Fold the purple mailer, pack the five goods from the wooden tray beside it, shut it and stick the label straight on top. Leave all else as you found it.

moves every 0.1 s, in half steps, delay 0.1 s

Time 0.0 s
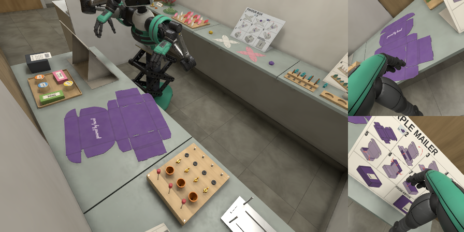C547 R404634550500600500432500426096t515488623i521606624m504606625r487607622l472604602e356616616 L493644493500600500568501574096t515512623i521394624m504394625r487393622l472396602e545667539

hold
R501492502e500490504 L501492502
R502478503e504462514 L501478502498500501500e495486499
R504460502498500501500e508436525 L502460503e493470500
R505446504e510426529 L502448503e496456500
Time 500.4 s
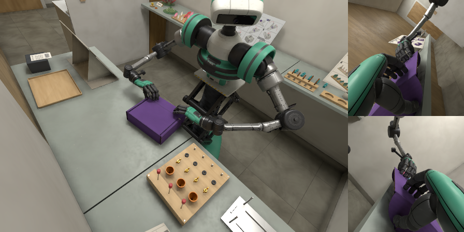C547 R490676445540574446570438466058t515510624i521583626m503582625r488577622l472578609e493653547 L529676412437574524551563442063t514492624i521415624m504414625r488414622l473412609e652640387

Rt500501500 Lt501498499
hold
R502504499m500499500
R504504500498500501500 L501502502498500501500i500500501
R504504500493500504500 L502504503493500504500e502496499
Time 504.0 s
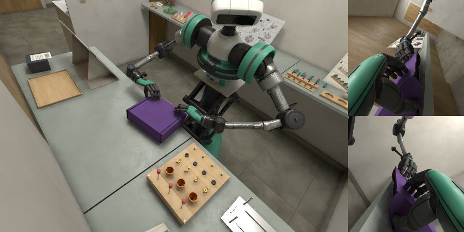C547 R491677446532570436576441473059t516509624i521583625m504582625r488577622l472578609e496654551 L530677413430570515545559434062t515492624i521415625m504414625r488414622l473412609e654640389

R501502495507500496500 L497502499504500495500
L497502499502500496500i501501500
R503504498502500499500
hold
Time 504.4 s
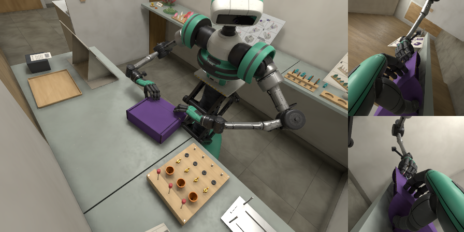C547 R491676445534572439575440471059t515509624i521583625m504582625r488577622l472578609e496654550 L529676413432571517547560435062t515492624i521415625m504414625r488414622l473412609e653640388

L500504500
R503504498498498501500 L500504500498500501500
R503504498497498502500e498498501 L501504502497500502500
R503504498495500503500 L501504502495500503500t500499500
R502504499494500506500i500499500 L499504503493500504500
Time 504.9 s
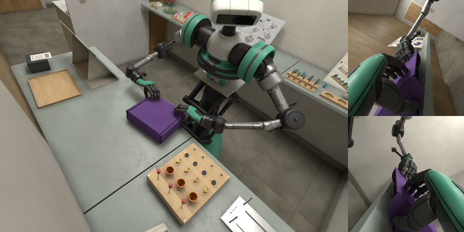C547 R491676445534571438575440473059t515509624i521583625m504582625r488577622l472578609e496654550 L530676413431571516546560435062t515491624i521414625m504414625r488414622l473412609e654640388

R502504499t499501500
R502504499 Lt500499500
hold
Li500502500
Lt500499500
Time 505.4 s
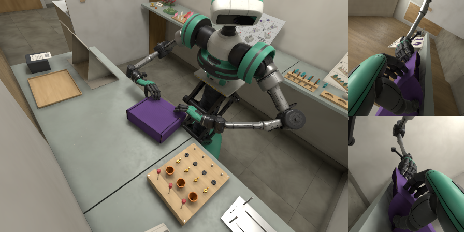C547 R491676445532570436576441474058t515509624i520583625m504581625r488577622l472578609e496653551 L530676413430570514545559433062t515492624i521415625m504414625r488414622l473412609e654640389

R501504497502500499500 L500504500501502497500
R501502497505500497500 L499502498504500495500
R499502498509500495500 L499502498506500494500
R498502497509500495500 L499502498506500494500i501502501
L499502498504500495500
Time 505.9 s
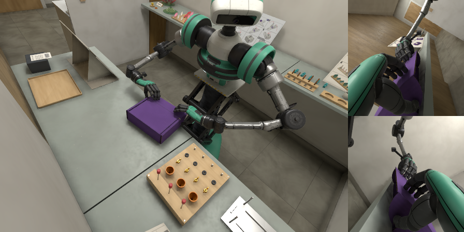C547 R491676445534571438575440472058t515509624i520583625m504582625r488577622l472578609e495653550 L530676413431571516547560435062t515492624i520414625m504414625r488414622l473412609e654640388

hold
R500504500501500502500 L500504500497500499500
R503504501498500504500 L501504502495500503500e501494497
R503504501494500506500 L501506502493500504500i501503500e502496499
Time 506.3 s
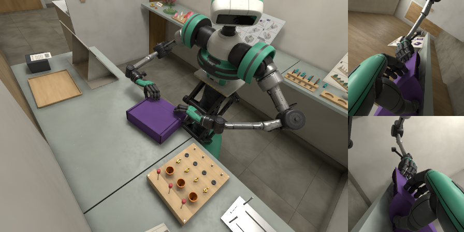C547 R491676445535571439574440471059t515509624i520584625m504582625r488577622l472578609e495653550 L530676413432572517547560436062t515491624i521414626m504414625r488414622l473412609e653640388

R503504501492500507500 L502506503491500505500t500501500
R501504502494500506500t501501500
Rt500501500
hold
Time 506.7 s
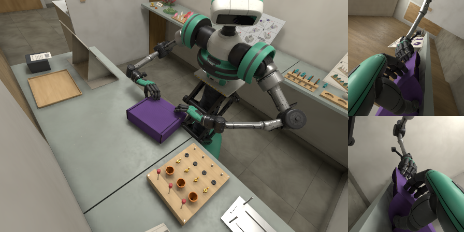C547 R491677445532570436577441474059t515509624i520584625m504582625r488577622l472578609e496653551 L530677413430570514545559433063t515492624i521414626m504414625r488414622l473412609e654640388

hold
R501504497499500503500 L499504498496500500500i502503500
R501504497498500504500 L499504498495500503500
R499504498496500505500 L499504498495500503500
R498504497496500505500 L499506498495500503500
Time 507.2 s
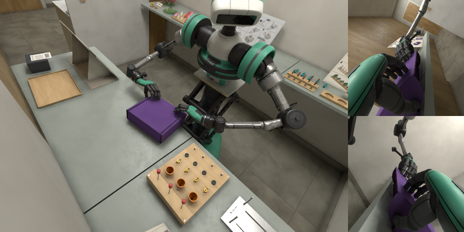C547 R491677445531569435577442475059t515509624i520584625m504582625r488577622l472578609e496654551 L530676413429569513545558432063t515492624i522414625m504414625r488414622l473412609e654640388

R498504497496500505500 L498506497494500501500i500504500
R498504497496500505500 L498506497494500501500
R498504497496500505500 L498506497494500501500
R498504497496500505500 L498508497495500503500
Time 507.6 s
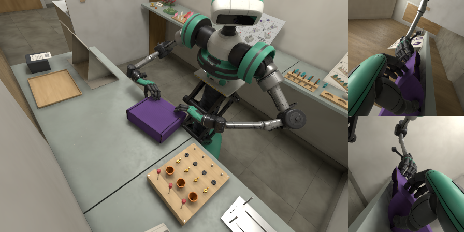C547 R490676445529568433579443477059t515509624i520585625m504582625r488577622l472578609e497654551 L530676413427568511543557430064t515492624i521413625m504414625r488414622l473412609e654640389

Li500506500
hold
Li501507500
hold
R500504496 Li501508500
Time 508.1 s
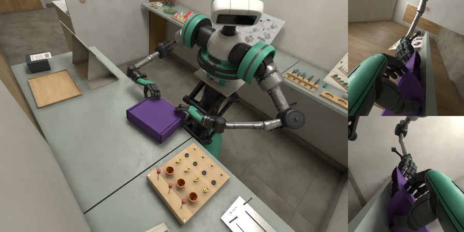C547 R490676445528567431580444478059t515510624i521586625m504582625r488577622l472578609e497654551 L530677413426567510542557429064t515492624i521413625m504414625r488414622l473412609e655641390

R500502496507500496500 L496504498505500492500
R500500496516500491500 L497502499511500487500i501509501
R501498497518500487500 L499500498514500485500t500499500
R501498497516500488500 L499500498515500486500t500499500
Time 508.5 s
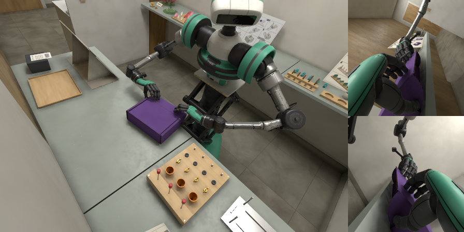C547 R490676445532570436577442475059t514509624i521584625m504582625r488577622l472578609e496654550 L529676413430570514545559433063t515493624i521414625m504414625r488414622l473412609e654640389

R502498499511500491500t501501500 L500502500511500491500
L498504501
R502500499502500499500 L498504501501500497500
R502500499502500499500 L498504501501500497500
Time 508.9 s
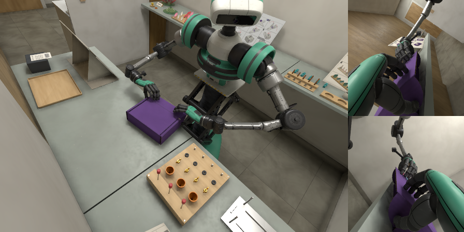C547 R490676445535572440574439471058t514509624i521583625m504581625r488577622l472578609e495653549 L529676413433572519547561437063t514493624i521416626m504414625r488414622l473412609e653640387

R500500500 L498504501
Lt501498500i500504499
hold
hold
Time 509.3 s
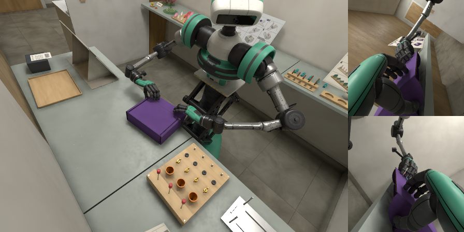C547 R490676445536572441574439470058t514509624i521583625m504581625r488577622l472578609e495653549 L529676413433572519548561437062t514493624i521417625m504414625r488414622l473412609e652640387

Li500503500
hold
Lt502498500
R500502500499500503500 L501504502498500501500i500502500
R500502500496500505500 L501506502495500503500i500502501
R501502502494500506500 L501506502493500504500
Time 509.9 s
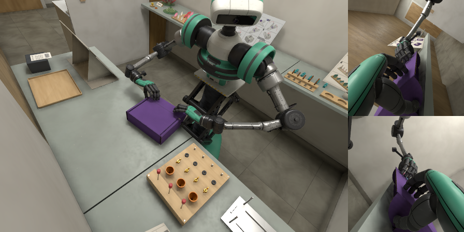C547 R490676445535572440574440471058t515509624i521583625m504581625r488577622l472578609e495653549 L529676413433572519547561436062t515492624i521416625m504414625r488414622l473412609e652640387

R503504501493500504500 L500506500493500504500i501502501
R500504500493500504500 L498506501493500504500
R500504500494500506500 L498508501491500505500
R500504500494500506500 L501508502491500505500t500498501
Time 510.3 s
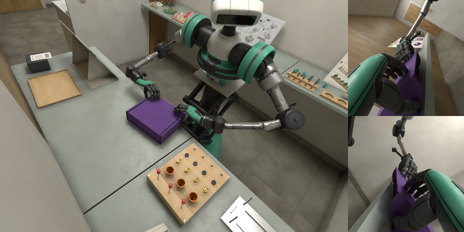C547 R490676445532570437576441474058t515509624i520584625m504581625r488577622l472578609e496654550 L529676413430570515545560434062t516492624i521415626m504414625r488414622l473412609e653640388

R500504500494500506500 L500508500493500504500
L498506501
R499502498498500501500 Lt499501500i501500500
Lt500495500i501502500m500502500r500505500l500505500
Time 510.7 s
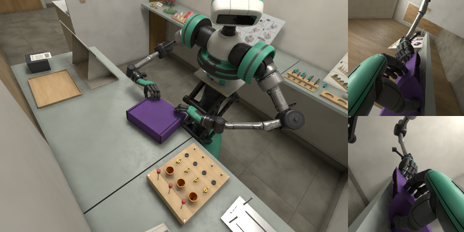C547 R490677445530569434578443475058t515509624i520584625m504582625r488577622l472578609e497654551 L529677413428568513543559432062t516491625i521415626m504414625r488414622l473412609e654641389

Lt500494499
L498504501497500499500i500503500
R500502500499500503500 L500504500496500500500
R497502499498502504500e499494505 L502504499496500500500
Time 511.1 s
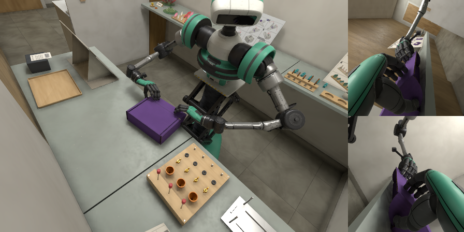C547 R490677445530569434578443476058t515509624i520584625m504582625r488577622l472578609e497654551 L529677413428568512544558431060t516490624i520414625m504416625r488419622l473417609e654641389

R496504500498502504500 L501506497494498501500i501503500
R496504500496500505500 L501506497494498501500t500498500
R497504499494500506500 L501506497492500502500t499500500i501503500
R496504498493500509500t500498500i501500500m500503500r500509500l501507500 L500506496489500504500t500501500i501502500m500501500
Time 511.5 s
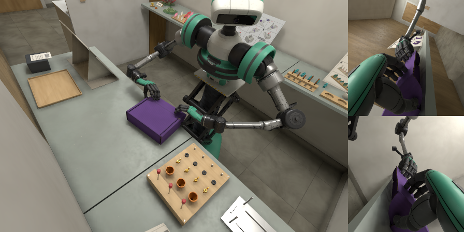C547 R490677445527567431580444477059t515510624i520585625m504582625r488577622l472578609e497654552 L529677412427567509543556429060t516488624i520412625m504414625r488419622l473417609e655641390

R495504499492500510500m500504500 L500506496490500506500t500502500m500501500e503498501
R496506498492500510500m500504500 L500506496490498506500m500501500
R496506498491502508500m500501500l500502500 L499508494488498507500t500503500m500501500r500495500l501498501
R495504496489502509500i501496500l500502500 L497508495486500508500i501505500
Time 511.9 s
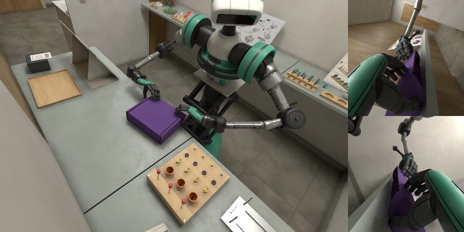C547 R489677445523564427583448480064t515508624i521588625m504586625r488585622l473586609e498654552 L529677412423564504540553425063t515490624i520411625m504414625r488418622l473416609e656641390

R497504495490500511500l500502500 L496508493486500508500l500498500
R496506493490500511500i500495500 L496508493488498507500i501507500l499498499
R494506494491500508500 L497506490490498506500i501507501
R494504494492502507500i500495501 L495506491490498503500i501508501m500502500
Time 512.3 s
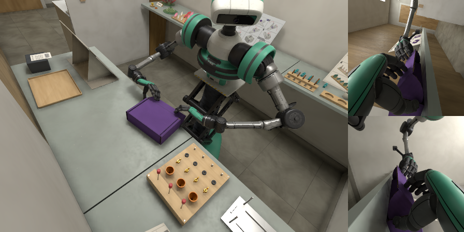C547 R488678444520560423586451484064t515508624i521588625m504586625r488585622l473588609e499655552 L529678411420560499538549422064t515491624i521411625m504414625r488414622l473413609e656642392

R493502492492502507500i500494501 L495506491490500503500i501508501l500499500
R494502494492500507500 L495506491491500505500i501509500m500501500
R495502496i500495500
Ri500495500 Li501509500
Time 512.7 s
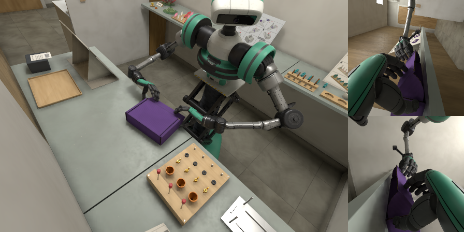C547 R488678443517557419588454487063t515508624i521586626m504586625r488585622l473588609e500657552 L528678410418557497535547419063t515491624i521412625m504415625r488414622l472412609e656644393

Li500510500
hold
R497494499504502500500
R495472503514506501500 Li500511500
R493450500522510501500
R495440487525512504500i500501499e462458511 Li500511500
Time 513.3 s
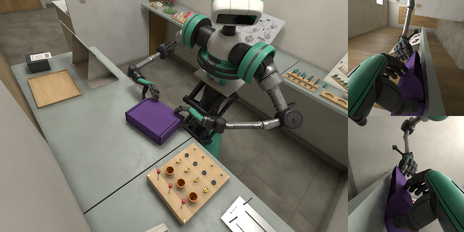C547 R487674443515562423588455481061t515508624i521581626m504586625r488585622l473588609e498653554 L528678410418557497535547419063t515492624i521413625m504415625r488414622l472412609e656644393

R498444473529514506500i500504499
R500448465530516508500i500504500 Li500511500
R502454457528518509500
R507468445528518512500 Li501511500
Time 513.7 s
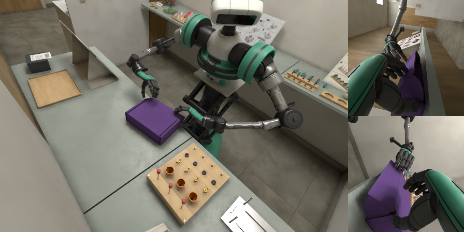C547 R486665439506575435587464466062t515508624i521585625m504586625r488585622l473588609e491647552 L528678410418557497535547419062t515492624i521414625m504415625r488414622l472412609e656644393

R513482435528516512500
R519494426529514511500
R522504420531512510500 Li501512499
R525506416529512511500
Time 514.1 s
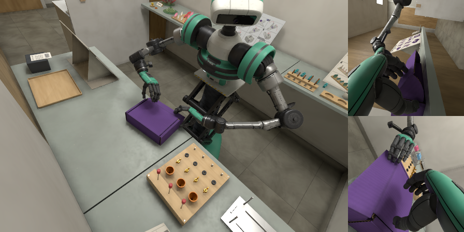C547 R488661427492588452584480450063t515508624i521585625m504586625r488585622l473588609e483644539 L528677410418557496535547419062t515492624i521414625m504415625r488414622l472412609e656644393

R523510421527512510500 Lt499500500
R521520437523510507500 Li500512500
R515530454516506504500
R509536476
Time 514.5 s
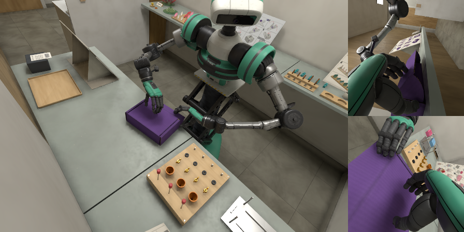C547 R492663412483594472581497441063t515508624i521585625m504586625r488585622l473588609e481642517 L528677410418557496536547419063t515492624i521414625m504415625r488414622l472412609e656644393

R506534490501500502500
R503522498 Lt500499500
hold
R499514498503500501500
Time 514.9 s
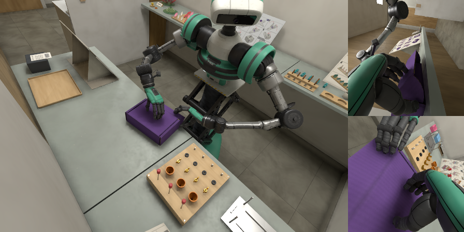C547 R494668409482595474580499440062t515508624i520584625m504586625r488585622l473588609e482644514 L528677410418556496536547419062t515492624i520415626m504415625r488414622l472412609e656644393

Ri501502500 Li501511499
Lt501499500
Le503512512
Ri502503501 Le504526526
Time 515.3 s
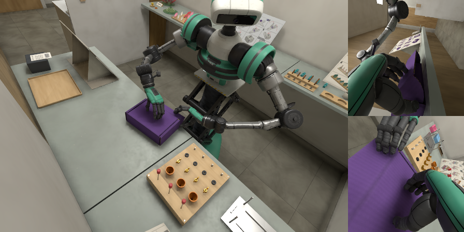C547 R494668409482595474580499440062t515508624i520584625m504586625r488585622l473588609e482644514 L528677410418556496536547419062t515492624i521415625m504415625r488414622l472412609e656644393

Le502534536
L499506494495496499500t500499501e504528530
L500508496488494503500i501510500
Ri502504500 L498508497481492504500
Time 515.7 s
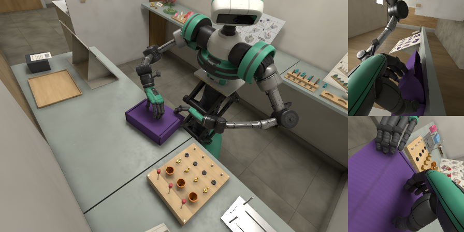C547 R494668409482595474580498440062t515508624i521584625m504586625r488585622l473588609e482644514 L528677410417556495536546419062t515492624i521415625m504415625r488414622l472412609e657650399

L498510497480490505500t500499500
L498512497476488507500t500500499
Ri502505500 L497514495470486508500
L495514496467484510500i502509500
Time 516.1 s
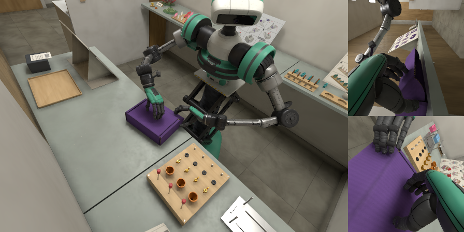C547 R494668409482595474580499440062t515508624i521584625m504586625r488585622l473588609e482644514 L528678410415551483539537416061t515491625i521416625m504415625r488414622l472412609e659650402

L497514495465484511500
Ri502505501 L497516495467484510500i502507499e509500511
L496516493475486508500i502506499e503500505
L498514492486490504500i502505500
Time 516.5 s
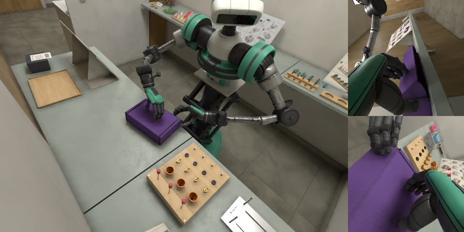C547 R494668409482595474580499440062t515508624i521584625m504586625r488585622l473588609e482644514 L528678410414537465545521413060t515492624i520418625m504415625r488414622l472412609e661651405

Ri503506500
Li503503501
R498502497500500500500 L498502497500500500500
Ri503507500 Li503502500
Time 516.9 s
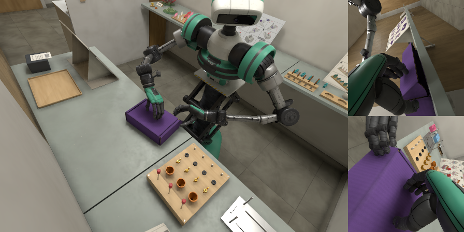C547 R494668409482595474580499440062t515508624i521584626m504586625r488585622l473588609e482644514 L528678410414533460547518414060t515492624i520418625m504415625r488414622l472412609e662651406

Li502501500
Li501499500
Ri499501499 Li500499500
Ri499499499 Li500498500
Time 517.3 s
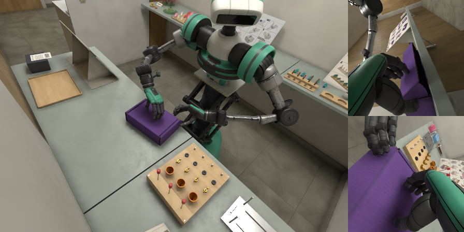C547 R493668409482595473580498440065t515508624i523589626m504586625r488585622l473588609e482644514 L528678410414532460547519414060t515492624i523419625m504415625r488414622l472412609e662651406

R500510500503498501500 L499512494493496500500i500498500
R501516502505498501500i499498500 L497518488487490501500i500497501e499500498
R501516502i499497501 L497522488479484503500i500499501e501512518
Ri501496501 L496520489473482509500e503528545
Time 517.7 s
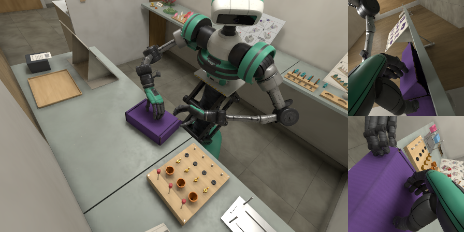C547 R494668409482595474580499440065t515508624i520589625m504586625r488585622l473588609e482644514 L528678410415530457549515414062t515492624i521414625m504415625r488414622l472412609e662651406

R498516501 L494518490472480512500
Ri502496501 L493518488475480512500e498532548
L493518488475480512500i502504500e492522526
R496516500i503496501 L491516489475480512500i503505500e489522525
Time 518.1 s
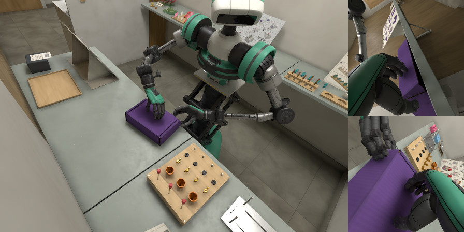C547 R494668409482595474580499440064t515508624i519588625m504586625r488585622l473588609e482644514 L528680409419514443558506419063t515492624i520412626m504415625r488414622l472412609e662655413

Ri503495500 L490514487478482510500e485522523
L490512487482486508500i504506500e486516511
Rt500501501i504494500 L491512484484490509500e485514506
L491510484484490509500i504507501e485514506
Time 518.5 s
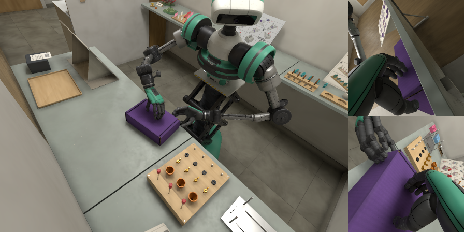C547 R494668409482595474580498440064t515508624i519588625m504586625r488585622l473588609e482644514 L527681409425498434566500424063t515491624i520412625m504415625r488414622l472412609e660658414

Ri504493501 L492508486i503508501
Ri504493501 L493506488496494500500
Ri504492501 Li502508500
Li502509500
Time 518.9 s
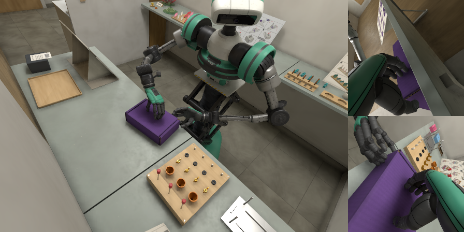C547 R494668409482595474580499440063t515508625i520587625m504586625r488585622l473588609e482644514 L527681408427490432568499427063t515491624i522413626m504415625r488414622l472412609e658659414

L497504490
Rt501500500i504492500 L510500501
R497516502 L528494516i501509500
R496498505i503491500 L547486509506496503500i499502500
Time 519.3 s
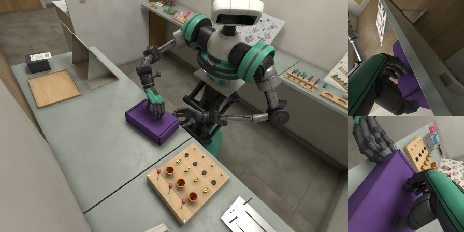C547 R494668409483595474580498440063t515508625i522586626m504586625r488585622l473588609e482644514 L528681409427490432569498427059t515491624i523420626m504415625r488414622l472412609e659659415

R496474509 L560480488514494508500i498495500
R487456529499502503500t499501499 L563474458522492513500i498494500
R476450554496506500500t499500499i498504500 L565472436526490517500i499495500e529424443
R466460576492508498500i497506500 L566472426530488519500e521420441
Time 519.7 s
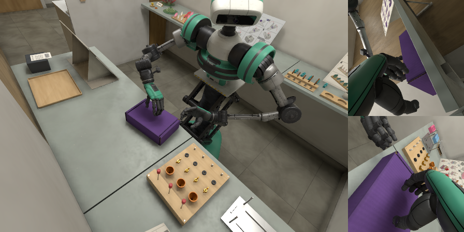C547 R492662413482595474579499439058t515509624i524578626m504586625r488585622l473588609e481642515 L541676404431494428571511430061t515492624i521416626m504415625r488414622l472412609e667649411

R462466585491510496500i497506500 L564472423532488518500e517416446
R461470588491510496500 L564472423532488518500e508412447
R461470588491510496500 L565472422530486519500e495404440
R461472588491510496500 L567472421530486519500
